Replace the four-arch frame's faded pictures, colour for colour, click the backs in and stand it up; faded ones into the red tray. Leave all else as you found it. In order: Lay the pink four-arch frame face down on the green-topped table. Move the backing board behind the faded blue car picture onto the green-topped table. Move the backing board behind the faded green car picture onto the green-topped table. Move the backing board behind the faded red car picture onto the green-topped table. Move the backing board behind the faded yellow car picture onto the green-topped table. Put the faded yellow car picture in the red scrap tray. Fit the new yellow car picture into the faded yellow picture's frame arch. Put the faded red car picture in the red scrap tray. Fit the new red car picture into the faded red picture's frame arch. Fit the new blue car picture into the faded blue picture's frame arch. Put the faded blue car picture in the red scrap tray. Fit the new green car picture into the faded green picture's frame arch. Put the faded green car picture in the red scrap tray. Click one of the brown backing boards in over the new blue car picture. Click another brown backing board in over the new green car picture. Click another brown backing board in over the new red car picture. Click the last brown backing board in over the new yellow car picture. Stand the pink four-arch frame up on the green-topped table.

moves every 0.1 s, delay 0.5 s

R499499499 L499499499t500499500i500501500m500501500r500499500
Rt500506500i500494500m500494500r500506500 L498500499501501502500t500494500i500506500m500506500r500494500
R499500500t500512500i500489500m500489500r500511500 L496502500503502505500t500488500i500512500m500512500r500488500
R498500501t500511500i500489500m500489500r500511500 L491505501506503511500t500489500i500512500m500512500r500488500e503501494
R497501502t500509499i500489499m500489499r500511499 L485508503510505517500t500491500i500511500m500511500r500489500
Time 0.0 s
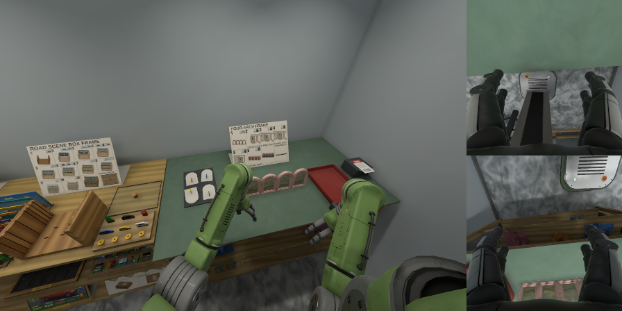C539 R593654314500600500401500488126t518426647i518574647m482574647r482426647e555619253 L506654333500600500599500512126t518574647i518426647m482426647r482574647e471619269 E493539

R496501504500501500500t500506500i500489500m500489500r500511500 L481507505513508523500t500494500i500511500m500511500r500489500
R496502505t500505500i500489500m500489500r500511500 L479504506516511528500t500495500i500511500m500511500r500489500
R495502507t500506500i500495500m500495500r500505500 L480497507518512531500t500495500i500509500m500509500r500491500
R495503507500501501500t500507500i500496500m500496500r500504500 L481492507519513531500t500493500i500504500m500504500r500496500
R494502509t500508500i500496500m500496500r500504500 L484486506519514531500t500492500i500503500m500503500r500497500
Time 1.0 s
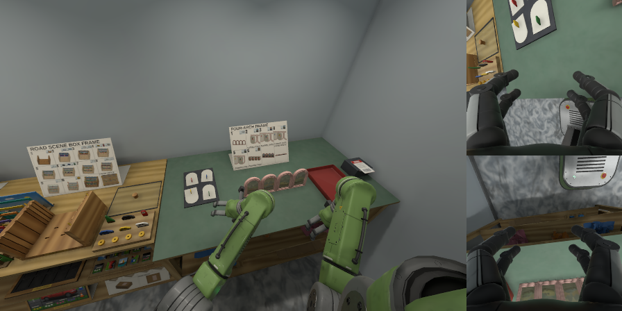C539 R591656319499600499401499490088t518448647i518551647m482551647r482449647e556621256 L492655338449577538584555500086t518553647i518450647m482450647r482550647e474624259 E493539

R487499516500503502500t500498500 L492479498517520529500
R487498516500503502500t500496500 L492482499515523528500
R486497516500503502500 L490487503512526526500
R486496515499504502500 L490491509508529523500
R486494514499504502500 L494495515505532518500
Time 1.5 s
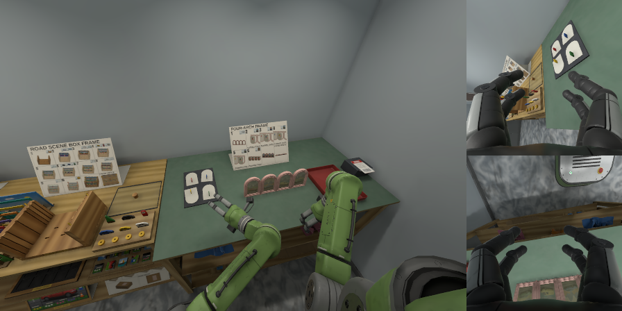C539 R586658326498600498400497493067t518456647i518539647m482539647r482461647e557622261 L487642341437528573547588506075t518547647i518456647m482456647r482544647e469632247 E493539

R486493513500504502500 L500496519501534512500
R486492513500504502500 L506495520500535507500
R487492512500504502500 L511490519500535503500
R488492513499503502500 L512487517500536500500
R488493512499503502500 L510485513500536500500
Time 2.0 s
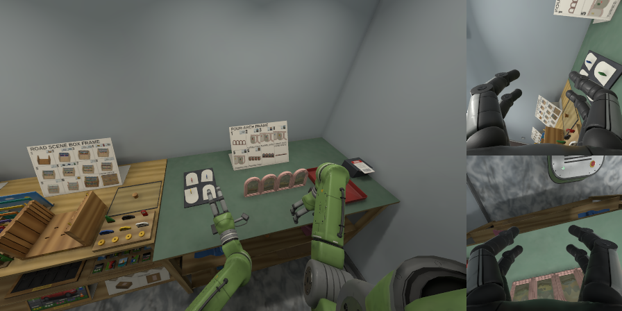C539 R580657335494600496400494499079t518452647i518547647m482547647r482453647e558619268 L485634344472490595510599514079t518548647i518452647m482452647r482548647e450638231 E493539

R487493513499504502500 L507487508499536501500
R486493512499504502500 L501491503497536502500
R486492513499504502500e499488511 L494498500495536505500e504501523
R486492513500504502500e499489511 L486509496490534509500e496498550
R486491513500504502500 L480520495485532513500
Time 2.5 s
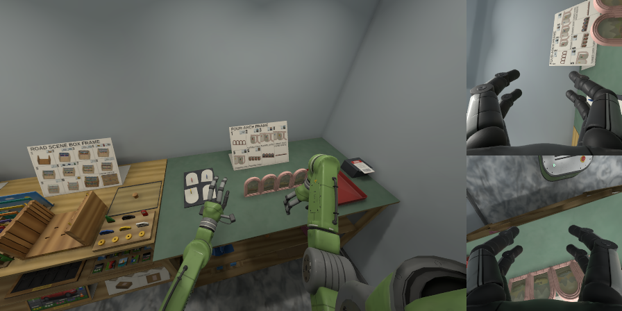C539 R573654342490599495401491506079t518452647i518547647m482547647r482453647e558615274 L491630355531488594508599510079t518548647i518452647m482452647r482548647e447637222 E493539

R486492512499504502500 L475528493479527518500
R487492513499504502500e499490513 L473531492476522522500e491490531
R489494511499504502500 L474531492475517525500
R491494510499504503500 L475529493476515527500
R492495509499504503500 L477521495478511530500
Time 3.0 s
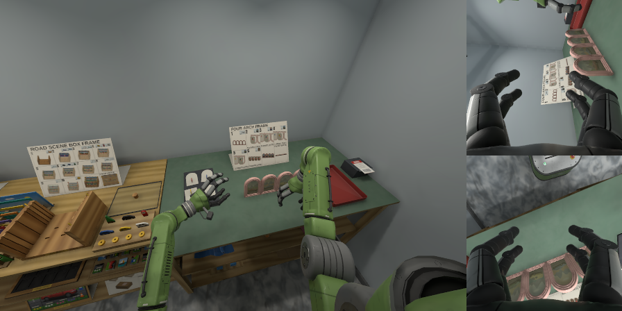C539 R566651349487599494402488513079t518452647i518547647m482547647r482453647e558610280 L491631354580502561502600495079t518548647i518452647m482452647r482548647e451638237 E493539

R493496509500504502500 L478516496480508533500
R495497508500504502500 L479506498483506536500
R496497507500503502500 L480498499486504536500
R497498505499503501500 L482489501491502534500
R498499503499502501500 L484484502494500530500
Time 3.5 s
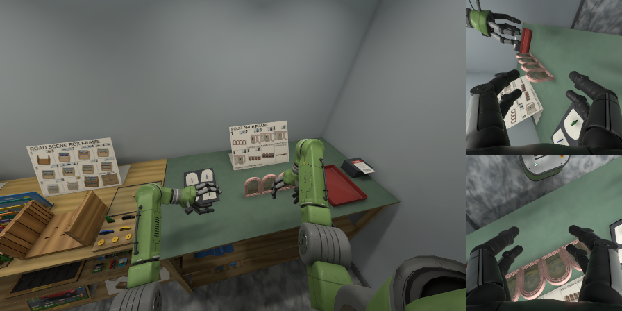C539 R561647355482598492403484520079t518452647i518547647m482547647r482453647e558605286 L479648349583551522458583463079t518548647i518452647m482452647r482548647e445631260 E493539

R499498502500502501500 L488484503497500523500
R500499501 L492489501498500515500
L496494500
R499499499 L498497499500500503500
hold
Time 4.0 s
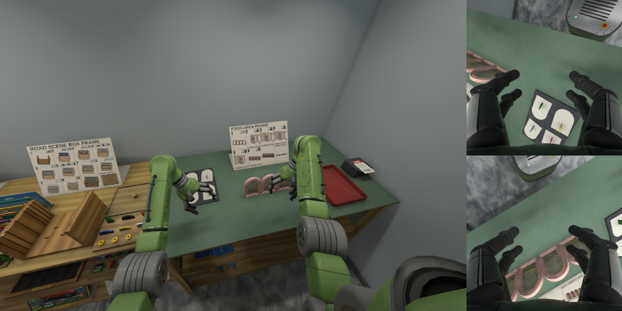C539 R558646359479598492405482526079t518452647i518547647m482547647r482453647e558605290 L468650348541591500420536452079t518548647i518452647m482452647r482548647e447616273 E493539

hold
L500499499
hold
R500499498
L500499498
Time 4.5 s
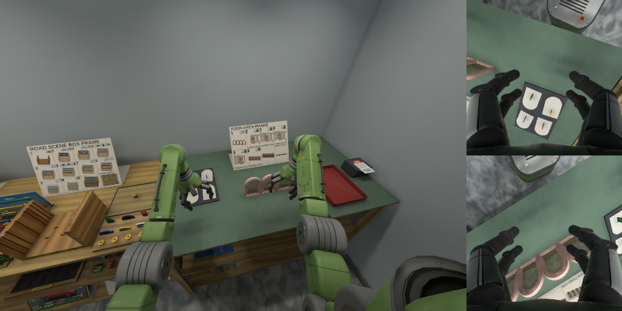C539 R558646360478597492406481528079t518452647i518547647m482547647r482453647e558605291 L465647349523597497415519451079t518548647i518452647m482452647r482548647e451609277 E493539

hold
R499498498
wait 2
B501498500
B504492501
L500499499 B509482503
B515472506
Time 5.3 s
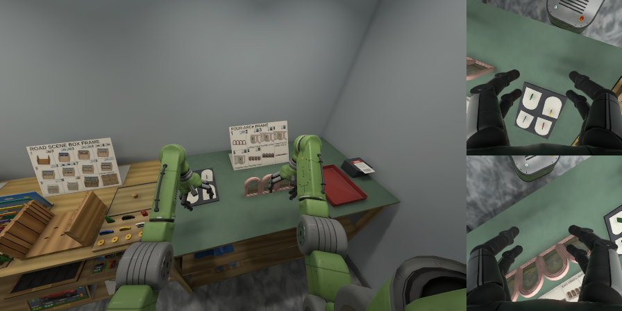C539 R558646360478597492406481528079t518452647i518547647m482547647r482453647e558605291 L465646349523597498415519451079t518548647i518452647m482452647r482548647e451609277 E493539

L504500501500500500500 B520462508
L505500502 B524454509
B527447509
R502500499 B530442510
B531439511
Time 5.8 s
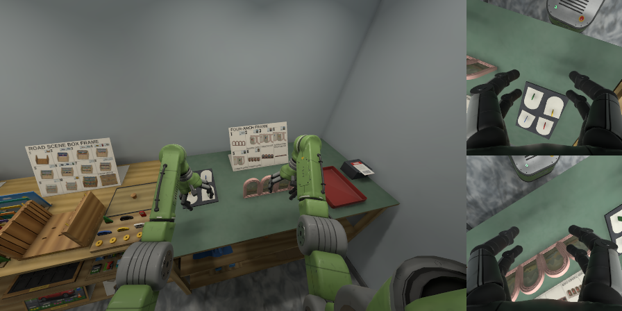C539 R559646360479597493406482527079t518452647i518547647m482547647r482453647e559605291 L466646350523597498415519451079t518548647i518452647m482452647r482548647e452609278 E493539

B532437512
B532437512
B532439511
B530444510
B526450509
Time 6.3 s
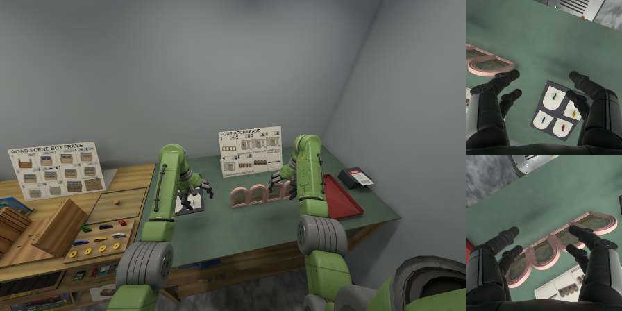C539 R558646360478597492406481527079t518452647i518547647m482547647r482453647e555605289 L465646349523597498415519451079t518548647i518452647m482452647r482548647e448609275 E493539

B522456509
B518464507
B514474505
B508484503
hold
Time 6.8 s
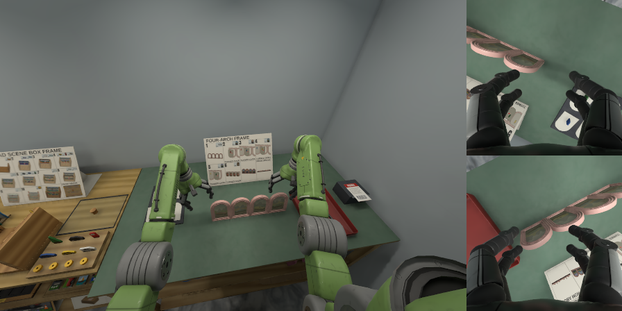C540 R557647360478597492406481528079t518452647i518547647m482547647r482453647e555605288 L465646349523597498415519451079t518548647i518452647m482452647r482548647e447609275 E493539

hold
hold
hold
hold
hold
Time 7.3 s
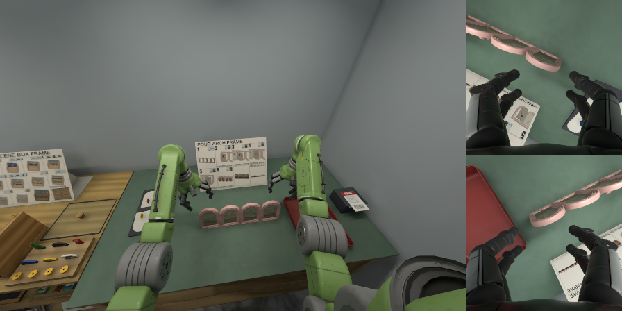C540 R557646359478597492406481527079t518452647i518547647m482547647r482453647e556605289 L464646348523597498415519451079t518548647i518452647m482452647r482548647e449609275 E493539

hold
hold
hold
hold
E505511
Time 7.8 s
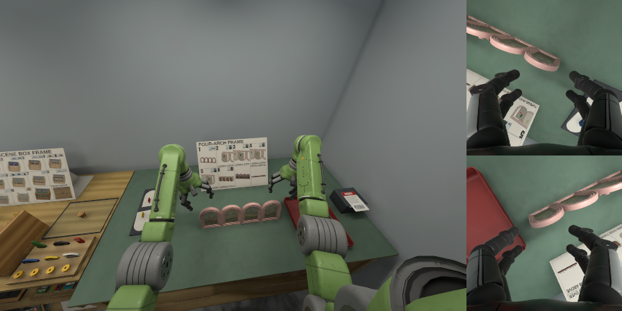C539 R558646360478597492406481528079t518452647i518547647m482547647r482453647e558605291 L465646349523597498415519451079t518548647i518452647m482452647r482548647e451609277 E493539

E515533
E526555
E529562
E523547
hold
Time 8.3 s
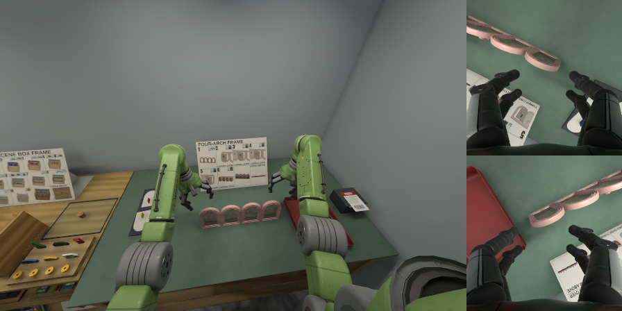C539 R558646360478597492406481528079t518452647i518547647m482547647r482453647e558605291 L465646349523597498415519451079t518548647i518452647m482452647r482548647e451609277 E493539

hold
hold
hold
hold
hold
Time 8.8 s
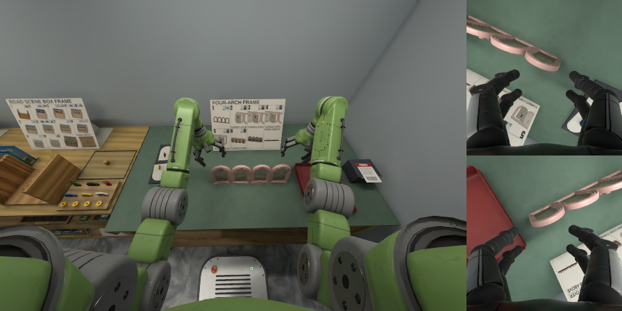C553 R573641356478597495409481538079t518452647i518547647m482547647r482453647e565599287 L479641355523597495410519461079t518548647i518452647m482452647r482548647e457604285 E499553

R499504500 L499504500
R499510501 L499510501
R499520503e500508503 L500521503e500509502
R499528505e500502502 L500529504e500514502
R498535506 L500535505
R497536506 L500536505
R497533503 L501533503
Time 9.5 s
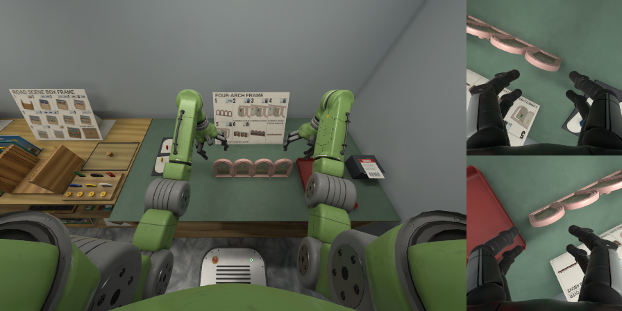C554 R574641355478597495410481539079t518452647i518547647m482547647r482453647e566599287 L481641356523597495409519462079t518548647i518452647m482452647r482548647e458604286 E500554

R496529500 L502529500
R492521499 L507521499
R488513499 L511513498
R487505499 L512505499
R489502498 L510501499
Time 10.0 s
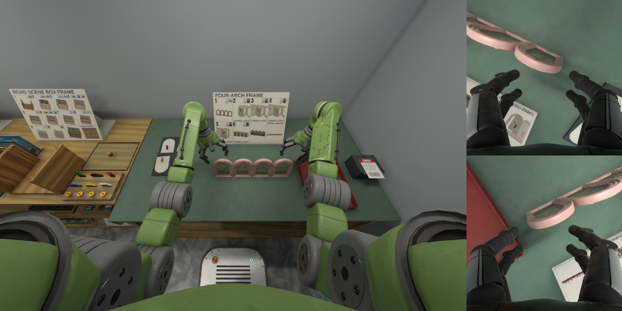C554 R574656358477597494410481539079t518452647i518547647m482547647r482453647e566604288 L481656359523597494409519462079t518548647i518452647m482452647r482548647e458611287 E500554

R493499499
L503500498t500496500
Rt500506500 L502500498t500493500
R497499498t500507500 L502500497
R497497494505500501500t501508500 L502498494504500499500t501491500
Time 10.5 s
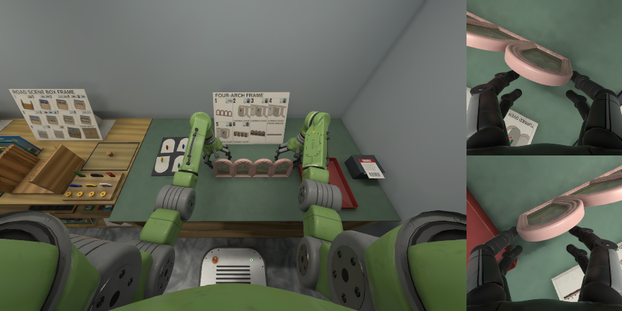C554 R570666359478597495410481539080t518451647i518547647m482547647r482453647e564611287 L485666359522597495409519462081t518549647i518452647m482452647r482548647e459616287 E500554

R497495490509499501500t501509501 L502495490509501499500t501490500
R497493485513498501500t501510501 L502493486514501499500t501489500
R497492483515498500500t501511501 L502492483516502499500t501488500
R497494480515497500500t501512500 L503494481515502500500t501488500
R496496480514497500500t501513500 L503496480514503500500t501487500
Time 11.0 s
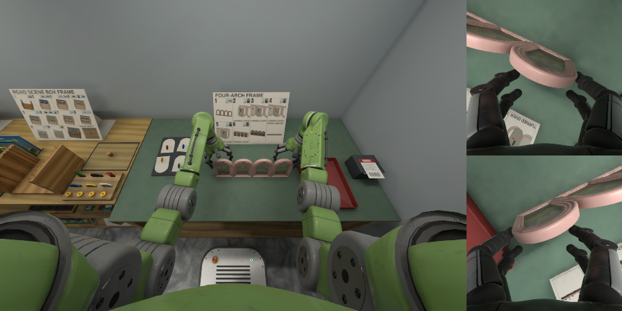C554 R568665359478597496410482538084t518447646i518547647m482547647r482453647e563611287 L486666359522597495409519463085t518553646i518452647m482452647r482548647e460616287 E500554

R496499480512497500500 L503499480513503500500t501487500
R496502480510497500500t500514500 L503502480511504500500t501486500
R495505480508496500500t500515500 L504505480508504500500t500485500
R495508480506496500500t500515499 L504508480505504500500
R495511481504496500500 L504511481503504500500t500485500
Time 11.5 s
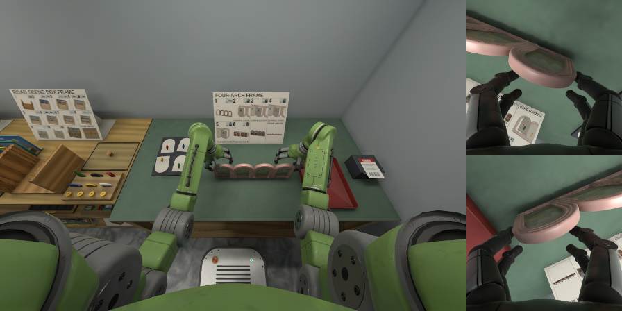C554 R568663352479596518408474528084t519448647i518547647m482547647r482453647e560619271 L486663353522596517407526472084t519552646i518452647m482452647r482548647e458624272 E500554

R495514483502496501500t500516499 L504513483503504499500t500485500
R495514485501497501500 L505514486502503499500t500484500
R496514486501498501500t500517499 L504514487
R496514488 L504514488
R496515490 L503515490501500498500t501482500
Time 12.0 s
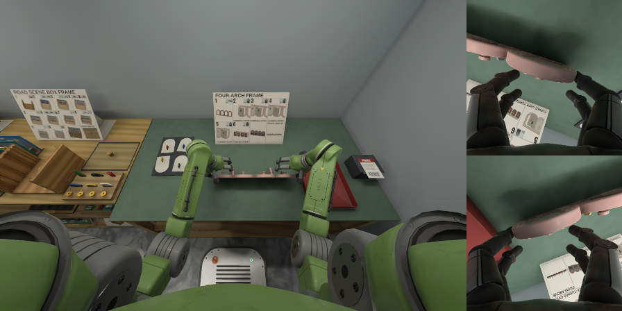C554 R568664344479593531405473517082t518449646i518547647m482547647r482453647e556625255 L487665344521593530405527484082t519550646i518452647m482452647r482548647e456631256 E500554

R496516492t501518499 L504515493
R496516494 L503514495
R496514495t501519499 L504512497t500481499
R496512497 L504511497
R496510497t500520499 L504509498t500481499
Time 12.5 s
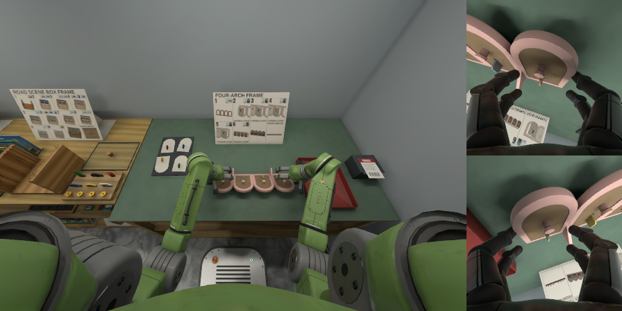C554 R568672337479592532404474512082t518449646i518547647m482547647r482453647e553628246 L487672337521593531404526488082t518551646i518452647m482452647r482548647e454634246 E500554

R496507498 L504507499
R495504498t500520499 L504504499t501480499
Rt501520499
R495503499
Rt501521499
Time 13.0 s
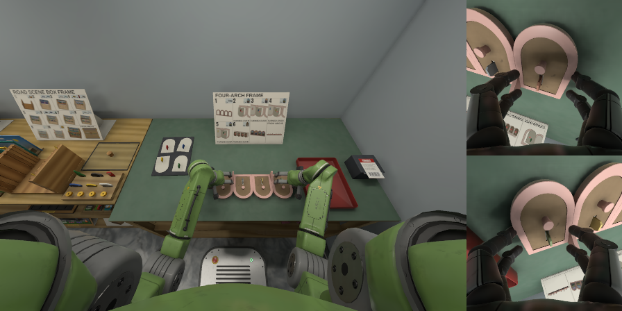C554 R568679335479592532404473512082t519450646i518547647m482547647r482453647e552630244 L487679335522592531404526489082t518550647i518452647m482452647r482548647e453635243 E500554

R496503499t501518500i500503500m500503500r500497500 L504503500t501483499i500497500m500497500r500503500
R500502498i500504500m500504500r500496500 L499503499t501484500
R505502498t501516500 L494502499t501485500i500497500m500497500r500503500
R507501499 L492502499t501487500
R507500499t500510499 L492500500t501492500
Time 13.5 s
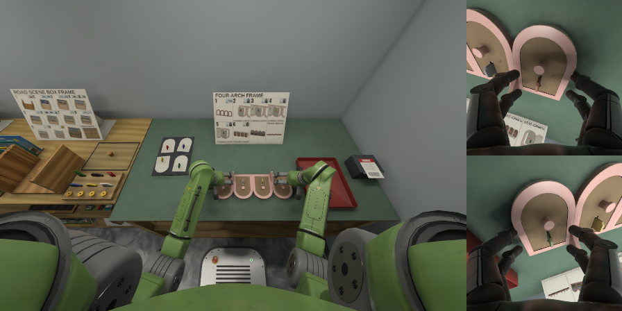C554 R568680335479592532404474512080t518451646i518547647m482547647r482453647e552630244 L487680335521593532404525489080t518549646i518452647m482452647r482548647e453636243 E500554

R504498499t500505499 L495498500t500496500
R502494499t500500499 L498496500t500501500
R500488499t500496500 L500491499t500504500
R500484499t500504500i500498500m500498500r500502500 L500487498t499496499i500503500m500503500r500497500
R500478499t499501500i500492500m500492500r500508500 L499482498t499499500i500508500m500508500r500492500
